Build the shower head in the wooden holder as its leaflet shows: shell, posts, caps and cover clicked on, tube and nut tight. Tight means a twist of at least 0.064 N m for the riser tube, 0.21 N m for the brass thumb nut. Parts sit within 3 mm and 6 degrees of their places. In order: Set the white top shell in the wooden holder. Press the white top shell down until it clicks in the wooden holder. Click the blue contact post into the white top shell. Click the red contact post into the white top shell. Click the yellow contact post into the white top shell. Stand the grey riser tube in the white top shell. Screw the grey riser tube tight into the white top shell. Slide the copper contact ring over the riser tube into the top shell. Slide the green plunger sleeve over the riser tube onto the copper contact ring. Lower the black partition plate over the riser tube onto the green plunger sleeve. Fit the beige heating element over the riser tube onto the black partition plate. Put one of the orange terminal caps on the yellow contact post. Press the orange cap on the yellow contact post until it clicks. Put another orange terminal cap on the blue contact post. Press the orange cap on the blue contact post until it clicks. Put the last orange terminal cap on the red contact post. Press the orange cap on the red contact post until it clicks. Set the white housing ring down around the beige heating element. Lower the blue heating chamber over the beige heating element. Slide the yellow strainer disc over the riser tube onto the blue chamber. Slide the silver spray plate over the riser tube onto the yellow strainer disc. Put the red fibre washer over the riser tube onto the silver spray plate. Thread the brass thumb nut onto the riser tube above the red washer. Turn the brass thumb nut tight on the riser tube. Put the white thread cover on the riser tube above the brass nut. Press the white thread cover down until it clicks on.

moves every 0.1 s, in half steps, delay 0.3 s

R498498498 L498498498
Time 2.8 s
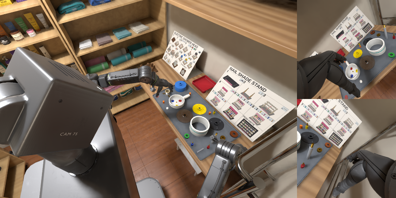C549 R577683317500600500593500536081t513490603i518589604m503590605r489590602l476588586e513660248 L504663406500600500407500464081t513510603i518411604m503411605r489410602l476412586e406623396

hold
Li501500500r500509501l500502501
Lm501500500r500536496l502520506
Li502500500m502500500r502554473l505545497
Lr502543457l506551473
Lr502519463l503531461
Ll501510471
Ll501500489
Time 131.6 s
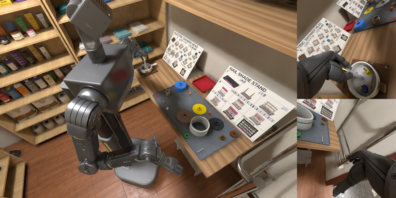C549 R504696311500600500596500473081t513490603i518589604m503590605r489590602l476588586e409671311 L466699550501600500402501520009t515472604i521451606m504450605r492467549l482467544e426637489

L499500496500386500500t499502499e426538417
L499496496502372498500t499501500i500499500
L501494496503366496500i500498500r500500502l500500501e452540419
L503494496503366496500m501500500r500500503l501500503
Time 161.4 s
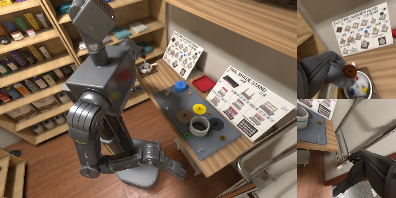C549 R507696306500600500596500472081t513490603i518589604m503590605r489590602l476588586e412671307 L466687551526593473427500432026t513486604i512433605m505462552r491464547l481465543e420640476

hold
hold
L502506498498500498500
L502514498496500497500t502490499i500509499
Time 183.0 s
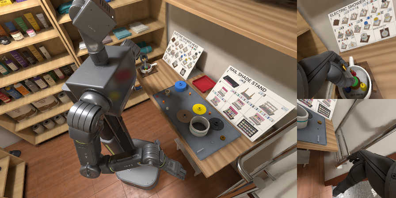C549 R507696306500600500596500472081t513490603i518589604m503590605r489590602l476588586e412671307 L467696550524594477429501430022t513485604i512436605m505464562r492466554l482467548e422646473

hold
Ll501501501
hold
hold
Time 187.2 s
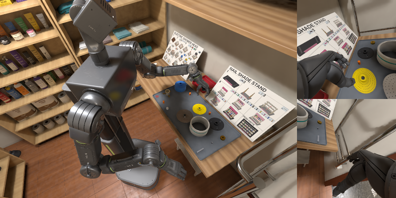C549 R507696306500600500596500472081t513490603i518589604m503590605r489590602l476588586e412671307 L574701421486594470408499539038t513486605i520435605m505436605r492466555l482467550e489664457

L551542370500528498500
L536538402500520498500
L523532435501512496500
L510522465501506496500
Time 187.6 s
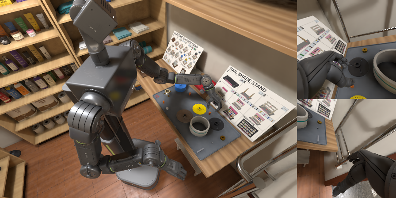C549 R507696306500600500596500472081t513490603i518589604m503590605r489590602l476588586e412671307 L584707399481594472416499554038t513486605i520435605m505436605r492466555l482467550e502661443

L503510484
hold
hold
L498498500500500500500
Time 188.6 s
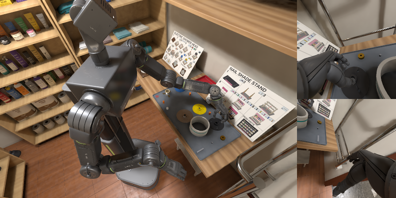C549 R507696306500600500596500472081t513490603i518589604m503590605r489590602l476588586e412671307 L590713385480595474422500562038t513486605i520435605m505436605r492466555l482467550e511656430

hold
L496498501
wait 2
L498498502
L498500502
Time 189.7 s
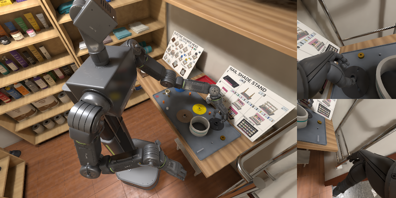C549 R507696306500600500596500472081t513490603i518589604m503590605r489590602l476588586e412671307 L589715386480595474422500562038t513486605i520435605m505436605r492466555l482467550e512656430

L496532501
L496518499
hold
hold
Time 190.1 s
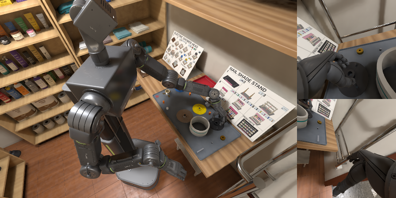C549 R507696306500600500596500472081t513490603i518589604m503590605r489590602l476588586e412671307 L589723386480594474422500562038t513486605i520435605m505436605r492466555l482467550e515654426

Lt500497500i500503500m500502500
Lt500495500i500505500m500505500
Lt500495500i500505500
Lt500495500i500505500m500505500
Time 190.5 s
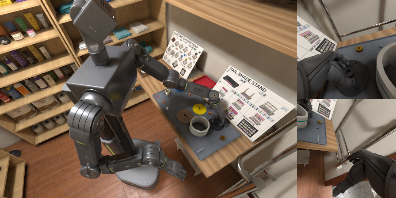C549 R507696306500600500596500472081t513490603i518589604m503590605r489590602l476588586e412671307 L589725385480595474422500562037t513486605i520436605m505436605r492466555l482467550e515653425

Lt500495500i500505500m500505500
Lt500495500i500505500m500505500
Lt500495500i500505500m500499500
Lt500498500i500501500m500501500
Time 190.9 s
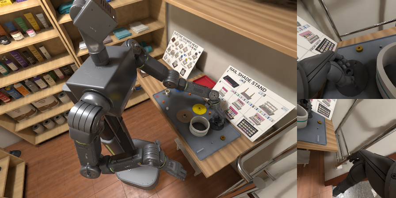C549 R507696306500600500596500472081t513490603i518589604m503590605r489590602l476588586e412671307 L589725385480595474422500562026t513480605i520442605m505441605r492466555l482467550e515653425

Lt500493498i499502499m500503499r500500499l500500499
Lt500490497i499504498m500506498r500500497l501500498
hold
Lt501490498i499506499m500506499l501500498
Lm500506499r500500498l500500498
Lr500500498l500500498
Lr500500498l500500498
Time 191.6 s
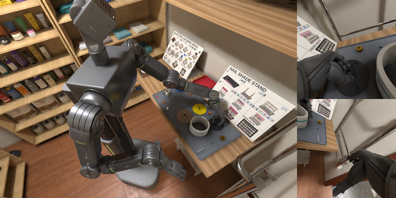C549 R507696306500600500596500472081t513490603i518589604m503590605r489590602l476588586e412671307 L589725385480595474422500562022t513478605i520444605m505443605r492466553l483467549e515653425

hold
Lr500500498l500500498
L495490503
L495476505
L491456521500494500500r500499498l500499499
L481438544500486500500
L466430574500478500500
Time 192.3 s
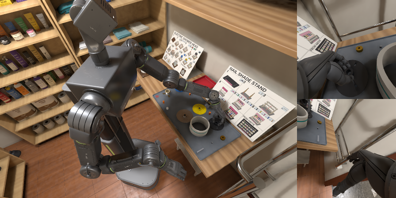C549 R507696306500600500596500472081t513490603i518589604m503590605r489590602l476588586e412671307 L589724386480595475422500562022t513478605i520445605m506444606r492466549l482467545e514654426

L453428606498468500500
L443432629498462500500r499499499l500499499
L435438641498458502500e394524603
L430442645500454502500
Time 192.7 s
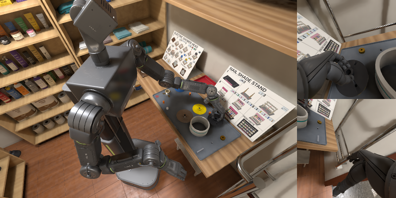C549 R507696306500600500596500472081t513490603i518589604m503590605r489590602l476588586e411671307 L586715394482595473416500555022t513478605i520445605m506444606r492465547l482466544e503662440

L428448646500452502500
L424452648500452502500
L420456647500452502500
L418460647500452502500
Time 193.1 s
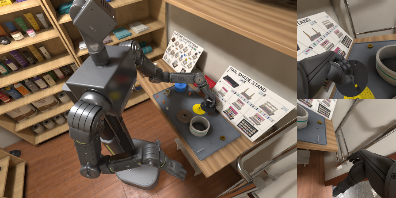C549 R507696306500600500596500472081t513490603i518589604m503590605r489590602l476588586e412671307 L578706414489595469407500536022t513478605i520445605m506444606r491464547l482465543e489665453

L416462646500452500500e386488540
L412464644502452500500e388488527
L408466643502450500500
L404466641502450502500
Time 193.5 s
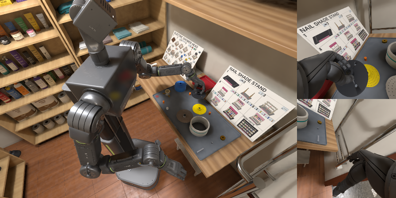C549 R507696306500600500596500472081t513490603i518589604m503590605r489590602l476588586e412671307 L565698438497594467400500508022t513478605i520445605m506444606r491464547l482465543e470664465

L401468640500450502500
L397470637500450502500
L395472637502450502500
L391474634502448502500
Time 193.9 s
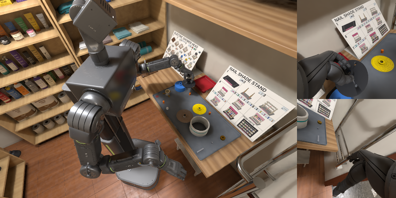C549 R507696306500600500596500472081t513490603i518589604m503590605r489590602l476588586e412671307 L551693462507594468402500480022t513478605i520445605m506444606r491464547l482465543e451662469

L390476632502448500500
L386478630502448500500
L382478627502448500500
L381480625500448502500
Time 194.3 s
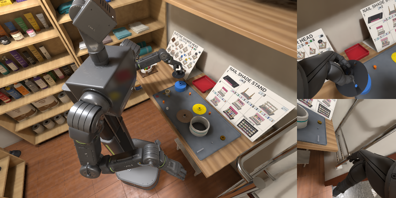C549 R507696306500600500596500472081t513490603i518589604m503590605r489590602l476588586e412671307 L532687488516594471413499450022t513478605i520445605m506444606r491464547l482465543e433657467

L377482622500450502500
L376484618500450502500
L374486617502448500500
L372486613502448500500
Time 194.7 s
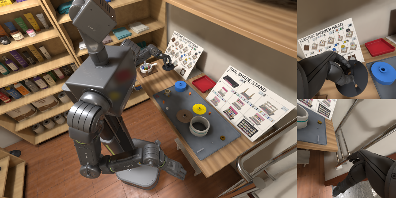C549 R507696306500600500596500472081t513490603i518589604m503590605r489590602l476588586e412671307 L516684506523594476429499430022t513478605i520445605m506444606r491464547l482465543e425655464

L369490611502448500500
L369494607500450500500
L373500599500452500500
L385506585500458502500
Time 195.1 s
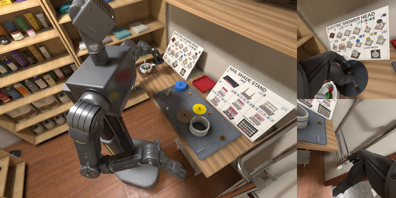C549 R507696306500600500596500472081t513490603i518589604m503590605r489590602l476588586e412671307 L496682526529594483452499412022t513478605i520445605m506444606r491464547l482465543e418652462

L406514568502466502500
L434520548502476502500
L459522528502484500500i500504499m499506497r500499500
L480518513
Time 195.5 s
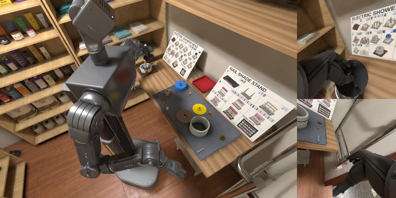C549 R507696306500600500596500472081t513490603i518589604m503590605r489590602l476588586e412671307 L473681545532594491479498402022t513478605i520445605m506444606r491464547l482465543e415649462

L491512503
L496504499
hold
hold
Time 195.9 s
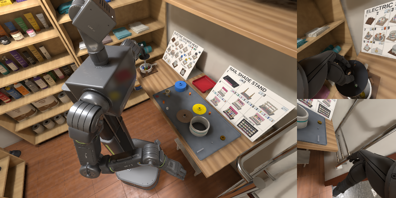C549 R507696306500600500596500472081t513490603i518589604m503590605r489590602l476588586e412671307 L467685550533594495488499401021t513478605i520445605m505444605r491464547l482465543e415649462

hold
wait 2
Lt499490497m500505499
hold
L503500496
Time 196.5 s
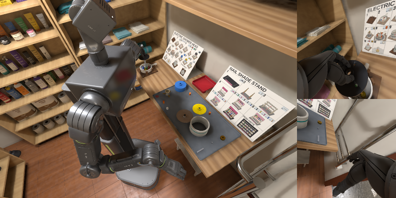C549 R507696306500600500596500472081t513490603i518589604m503590605r489590602l476588586e412671307 L466685550533594495488499401021t514478605i521445605m505444605r491464547l482465543e415649462

hold
hold
hold
L503500496503502505500
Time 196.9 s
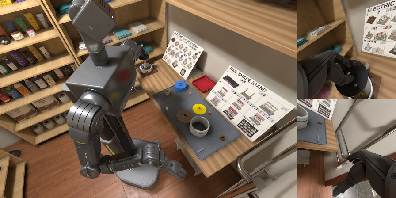C549 R507696306500600500596500472081t513490603i518589604m503590605r489590602l476588586e412671307 L466685550533594495488499401021t513478604i521445605m505443606r491464547l482465543e415649462

L503504494507506507500
L503516494
L503528496
L500540498
L500550498
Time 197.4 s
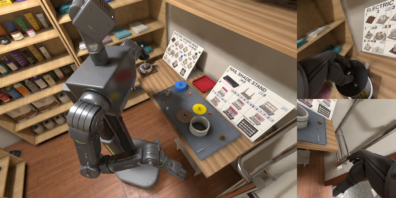C549 R507696306500600500596500472081t513490603i518589604m503590605r489590602l476588586e412671307 L467686550530595497486501401021t513478604i521445605m505443606r491464547l482465543e415650461

L500564498
L500574498
L499582496
L500594498
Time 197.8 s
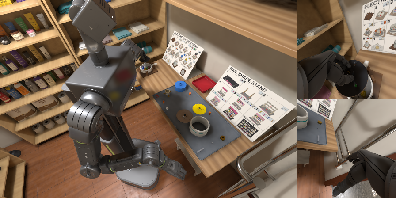C549 R507696306500600500596500472081t513490603i518589604m503590605r489590602l476588586e412671307 L467693550530595497486502401021t513478604i521445605m505443605r491464547l482465543e417652460

L504564503t500495499i498509498
L502540498i498507498m501508497
L501532494t501492499m501506498
L501532494t502490498i499504499
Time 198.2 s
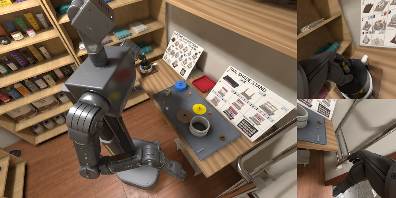C549 R507696306500600500596500472081t513490603i518589604m503590605r489590602l476588586e412671307 L466704549530595497485502401020t513475604i521444606m505442606r491464547l482465543e420655460

L501534496t501492498i499504499
L501540496t500491498
L501542496t500491498m499505500
hold
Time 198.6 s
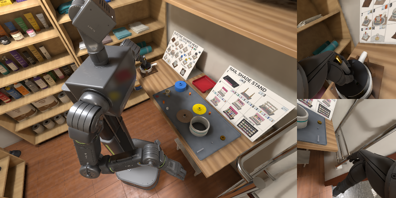C549 R507696306500600500596500472081t513490603i518589604m503590605r489590602l476588586e412671307 L467709550530595498485502401020t513477604i520445605m505444604r491464547l482465543e422656460

hold
R503498509 L503506509498500500500
hold
hold
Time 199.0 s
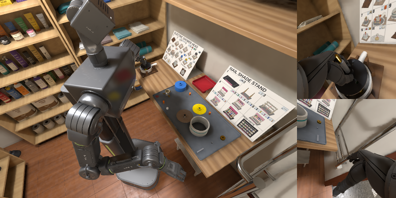C549 R506697305500600500596500472081t513490603i518589604m503590605r489590602l476588586e412671307 L467709549530595499485504401020t513476604i520444606m506442604r491464547l482465543e423656460

Li500503499m500503500
hold
hold
L502506500
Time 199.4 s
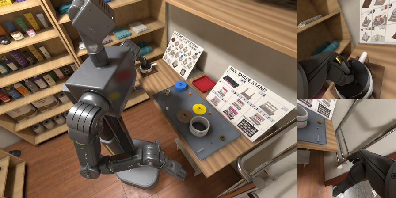C549 R507696306500600500596500472081t513490603i518589604m503590605r489590602l476588586e412671307 L467709550530595498485503401020t513478604i520446605m505445604r491464547l482465543e422656460

L500502500
hold
L500500500
L500494500
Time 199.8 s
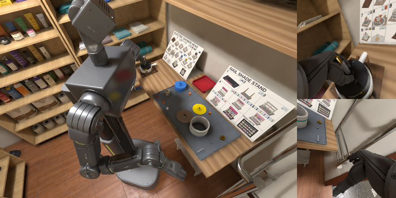C549 R507696306500600500596500472081t513490603i518589604m503590605r489590602l476588586e412671307 L467709550530595498485503401020t513478604i520446605m505445604r491464547l482465543e422656460

L500482500
L500468500t500491498
L500456498m500504499
L502452498t501490498
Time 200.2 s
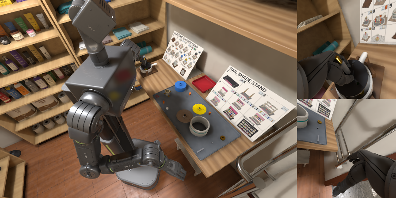C549 R507696306500600500596500472081t513490603i518589604m503590605r489590602l476588586e412671307 L467709550530595498485503401020t513477604i521445605m505444605r491464547l482465543e422656460

L502450498t501489497
L502452500t501492498i499502500
L500450500r500501501l500500501
L500452500t501491498i499503499
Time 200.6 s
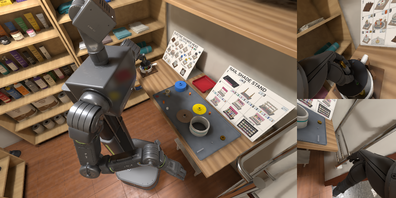C549 R507696306500600500596500472081t513490603i518589604m503590605r489590602l476588586e412671307 L467702550530595498485503401020t513477604i521445605m505444605r491464547l482465543e419654460

L500452498t501489498m500505499r500500501
L502452498t501491498m500504499l501500500
L502452498t500493498i499502499
L500458498
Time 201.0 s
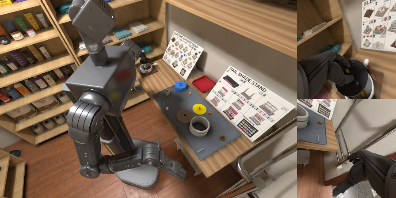C549 R507696306500600500596500472081t513490603i518589604m503590605r489590602l476588586e412671307 L467695550530595498485503401021t513477604i520445606m505444605r491464547l481465544e418652460

L499474496500502500500r500500501l500500501
Li500503500
L499498496
hold
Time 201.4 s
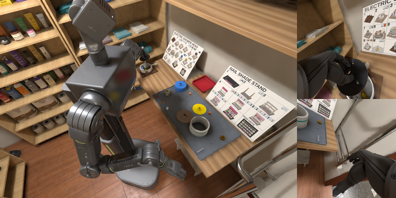C549 R507696306500600500596500472081t513490603i518589604m503590605r489590602l476588586e412671307 L467687550530595498485503401021t513477604i520444605m505443605r492464548l482465544e415649462

hold
hold
hold
hold
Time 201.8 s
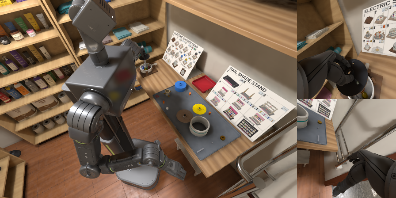C549 R507696306500600500596500472081t513490603i518589604m503590605r489590602l476588586e412671307 L467686550530595498484503401021t513477604i520444606m505443605r492464549l482465545e415649461

L500498498
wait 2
L500498498501506504500
L500500498503514507500
L500500498503518509500
L501500496503520509500
L501500496503520509500
L501504496503518509500
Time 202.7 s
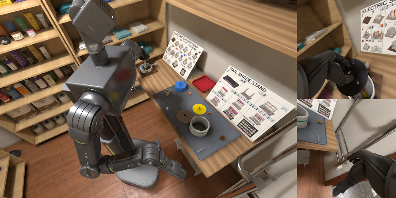C549 R507696306500600500596500472081t513490603i518589604m503590605r489590602l476588586e412671307 L467686550528596497480503402021t513477604i520444606m505443605r492464549l482465545e415649462

L500514498
L500526498502506502500
L500538498
L500550498
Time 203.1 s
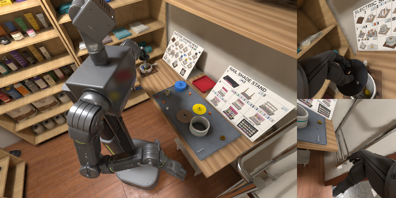C549 R507696306500600500596500472081t513490603i518589604m503590605r489590602l476588586e412671307 L466687550522597496469503405021t513477604i520444606m505443605r492464549l482465545e413646464

L500564498
L500574498
L500572498
L501562496t500492498m500506498
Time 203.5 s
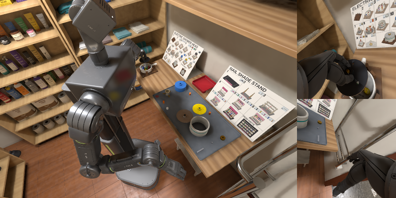C549 R507696306500600500596500472081t513490603i518589604m503590605r489590602l476588586e412671307 L467695550522597496468504405021t513477604i520444606m505443605r492464549l482465545e416649463

L501546496t500491498i499504499r500500499l500500499
L501536496m500506497
L498534498
L500536498r500500499l500500499
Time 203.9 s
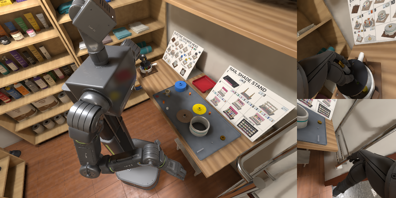C549 R507696306500600500596500472081t513490603i518589604m503590605r489590602l476588586e412671307 L467707550522597496468504405020t513477604i520444606m505443605r492464549l482465544e419652462

L500534498t500494499i499503499m500505499
L501530496t500493498l501500500
L501520496t500492498m500506498
Lt500491498i499504499
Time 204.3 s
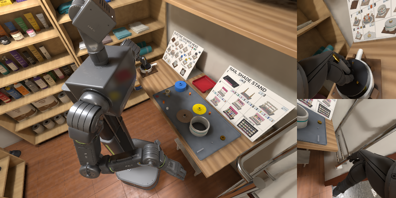C549 R507696306500600500596500472081t513490603i518589604m503590605r489590602l476588586e412671307 L466711550523597496468504405020t513477604i520445606m505443605r492464548l481465543e421653463

hold
Ll500500499
Lm500507498
hold
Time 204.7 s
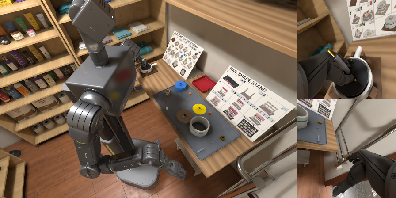C549 R507696306500600500596500472081t513490603i518589604m503590605r489590602l476588586e412671307 L466714550523597496468504405020t513477604i520444605m505443605r492464547l482465543e422654463

hold
Lt500496499i500502500m500503499
Lt500499500i500501500m500500499
Lt500501500i500499500m500499500
Lt500502500i500498500m500499500
Lt500502500i500497500m500498500
Lt500503500i500497500m500497500
Lt500504500i500496500m500497500l500500501
